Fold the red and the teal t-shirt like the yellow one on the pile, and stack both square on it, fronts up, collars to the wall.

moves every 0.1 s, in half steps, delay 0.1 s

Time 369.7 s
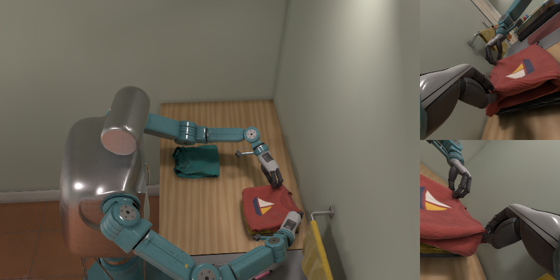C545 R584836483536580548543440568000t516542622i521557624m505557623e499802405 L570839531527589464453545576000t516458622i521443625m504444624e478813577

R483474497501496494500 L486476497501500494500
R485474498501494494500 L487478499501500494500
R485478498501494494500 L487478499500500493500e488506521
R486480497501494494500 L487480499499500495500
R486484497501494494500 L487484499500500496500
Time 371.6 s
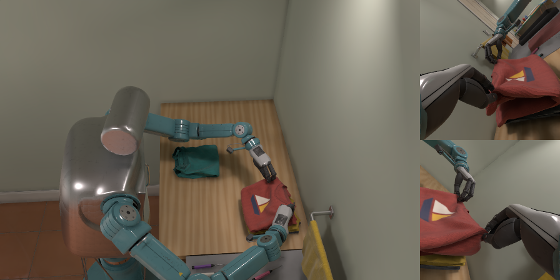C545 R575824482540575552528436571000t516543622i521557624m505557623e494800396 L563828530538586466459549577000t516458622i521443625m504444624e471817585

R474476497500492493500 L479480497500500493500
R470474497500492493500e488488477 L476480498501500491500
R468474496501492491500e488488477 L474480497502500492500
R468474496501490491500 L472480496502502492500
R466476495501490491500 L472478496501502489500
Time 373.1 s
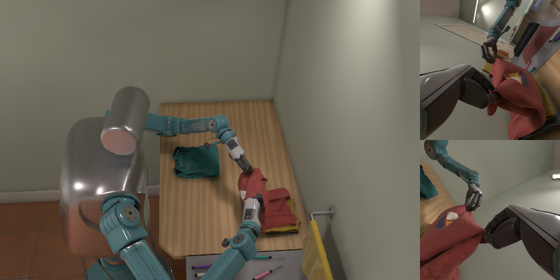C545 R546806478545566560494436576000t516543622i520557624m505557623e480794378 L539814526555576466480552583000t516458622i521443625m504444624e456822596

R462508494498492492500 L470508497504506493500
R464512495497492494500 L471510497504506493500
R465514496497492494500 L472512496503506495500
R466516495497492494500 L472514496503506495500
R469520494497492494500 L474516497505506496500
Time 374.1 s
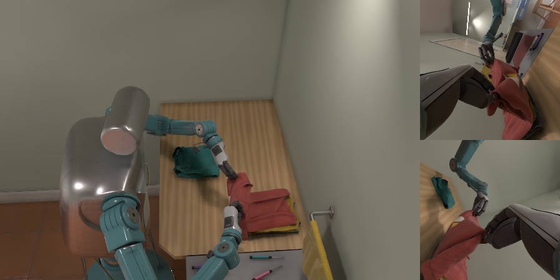C545 R530814475545564562478440577000t516543622i520557624m505557623e470797373 L527821525559573465493548588000t516458622i521443625m504444624e446824600

hold
hold
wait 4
R496506500499502502500 L497504501501500503500
R491512499495502504500 L494510499501500505500
R488516498494500506500 L491514499500500507500
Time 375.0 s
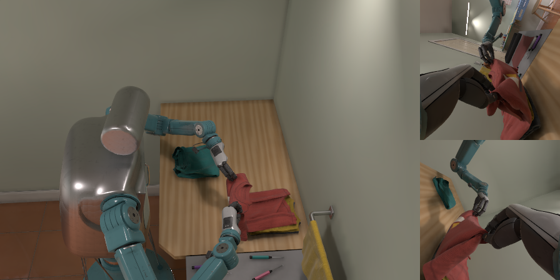C545 R530816475544566561479441578000t516543622i520557624m505557623e470796373 L526822525557574465492547588000t516458622i521443625m504444624e446824601

R488514498494500506500 L491516499500500507500
R487518499493500508500 L491516499502500508500
R487518499493502508500 L489516499502500508500
R485520498492502509500 L489516499502502508500
R484520500492502509500e503482495 L488518500503502511500
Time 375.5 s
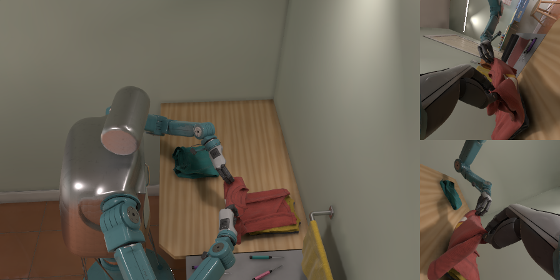C545 R526820475540572557484445582000t516543622i520557624m505557623e469794372 L523826524552579466489545588000t516458622i521443625m504444624e445825601

R484522500492500509500e505484496 L488520500503500511500
R484524500492500509500 L487520499503500511500
R482524499491502511500 L487520499503500511500
R482524499491502511500 L487522499503502511500
R482526499491500511500 L487524499503502511500
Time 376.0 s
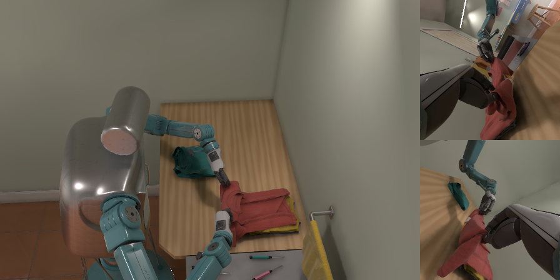C545 R521827475534579551490449586000t516543622i520557624m505557623e470791371 L520832524543584468485542590000t516458622i521443625m504444624e444825601

R482526499490500510500 L487522499503502511500
R482526499490500510500 L487522499505502512500
R482526499488500509500 L487522499507502511500
R481528501488498509500 L489522499508502509500
R481528501489498507500 L489520499507502508500
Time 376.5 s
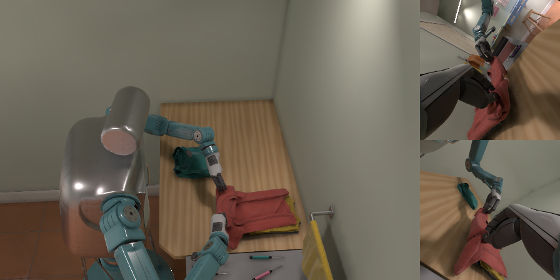C545 R516834474527586543494457590000t516543622i520557624m505556623e472790372 L516838524534590472483536592000t516458622i521443625m504444624e444825601

R482528499489498507500 L488520498506502510500
R482526499489498507500 L487520499506502510500
R484526500489498507500 L487522499508504509500
R484526500489500507500 L488522500507504508500
R484526500489500507500 L488520498507502508500
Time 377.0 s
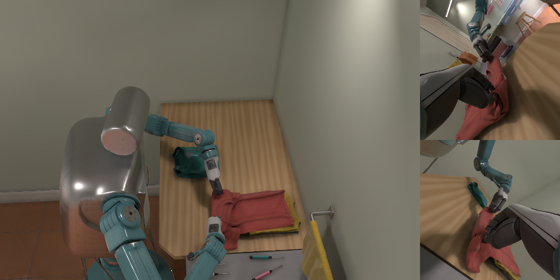C545 R512842474520592534495466594000t516543622i520557624m505556623e473791373 L512844524526594476483529594000t516458622i521443625m504444624e445825601

R484524500491498508500 L487520499507502508500
R484524500494498506500 L487520499
R485526498495500504500i500490497 L487520499501500505500
R485524498498500503500 L486520501500500504500
R485522498500500504500t501511496 L487518502500500504500
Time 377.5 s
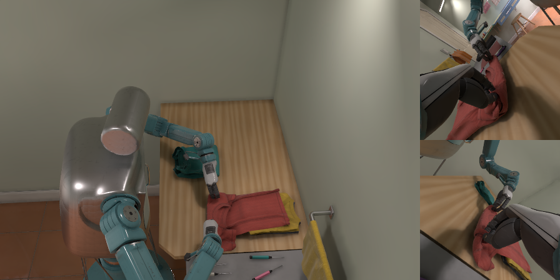C545 R507848474515594529496471596000t516542622i520557625m505556623e474793374 L509849524521595479482525595000t516458622i521443625m504444624e444825601

R487522499 L488518500
R489520499499500502500 L488516500501500503500
R494512499i500489496m500498500
L497502501
hold
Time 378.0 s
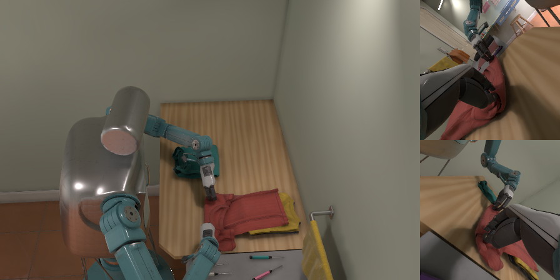C545 R505852473514595529497471596000t517543622i521557625m505556624e473795374 L506852524519596479482525595000t516458622i521443625m504444624e442826601

Rt501512496m500497499
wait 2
Rt500512495i499488495
Rm500497499
Ri499487495
hold
R500502500t500507497i499492497m500499499 L500504500t500493498i500506498m501500500
R500506500t499498500i499498499m500502501 L500506500t500502501i500501500m500497501
R498506499t498486502i499507500m500510501 L500506500t499514502i500491501m500490502
R499502497t498491502i500503500m500504501 L499502502t499510502i500496501m500496502
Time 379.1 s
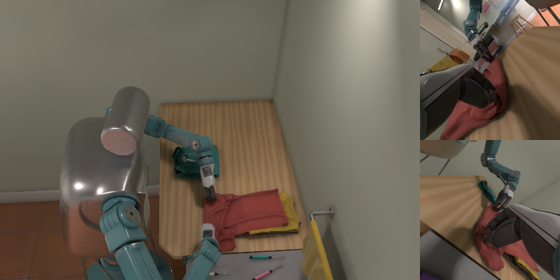C545 R505853473514595529497471596004t516540623i521558625m504558625e473795374 L507853524519596479482525595005t516461623i521441625m504440625e442826601

R500496496t499487501i500508500m500508500 L498498503t499514501i500491500m500493501
R500490496t500496500i500502500m500501500 L500490504t500504501i500498500m500499500
R501476494t500492500i500507500m500507500 L500476507t500507500i500494500m500494500
R501462489t500498500i500502500m500502500 L499462511t500501500i500499500m500499500
R502456488t500493500i500507500m500507500 L498456512t500506500i500494500m500494500
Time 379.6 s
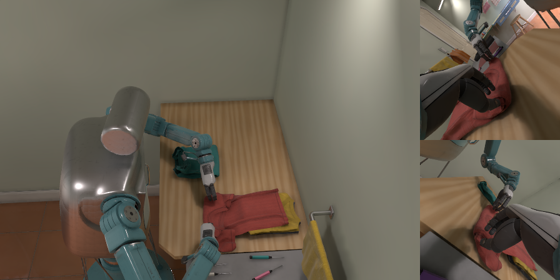C545 R505848472514595529497471596025t515527624i521567625m504567625e472792372 L506848525519596479482525595026t515474625i521433626m504433626e442824603

R501458489499504502500t500494500i500506500m500506500 L499458511499496502500t500505500i500495500m500495500
R503466490498510503500 L499466509500490504500e502496504
R503472490496518507500 L501472510501482505500
R508476491495522509500 L502476508500478507500
R509476492495522509500 L502478508500478507500
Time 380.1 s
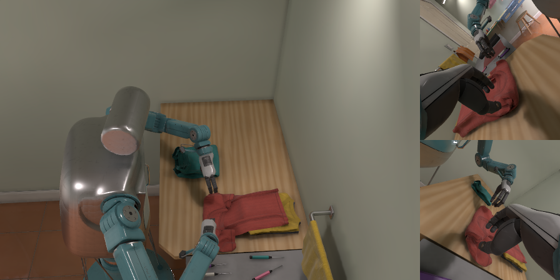C545 R506839469513596525509474596036t515521624i521572625m504573625e470787370 L506839528518597481470524593035t515478625i521428626m504428626e443823604

R511478493496522507500 L504480509502478508500
R513482494496524507500 L506480510502476508500
R515484495495524509500 L507482508500476507500
R516486496495522509500 L508486507500478507500
R515488497496522507500e510494503 L507488504502478508500
